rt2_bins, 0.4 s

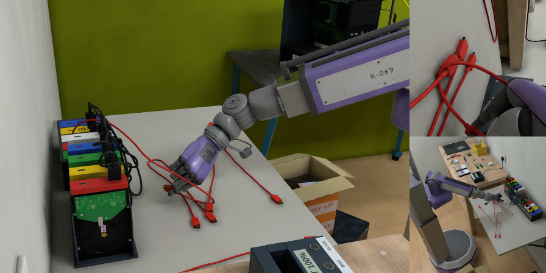R 547 -349 36, 52 -51 -68, 67 74 -5, 0, tips 15 41 121, 16 61 122, 7 33 71, -8 29 64, -17 31 57. Base. Camera 1020 437 604, -52 -74 -43, -82 57 2

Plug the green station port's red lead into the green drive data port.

0 110 120 134 130 168 53 255 129 129 129 128 128 128 128 128 131 128 127 130 129 128 131 128 128 128
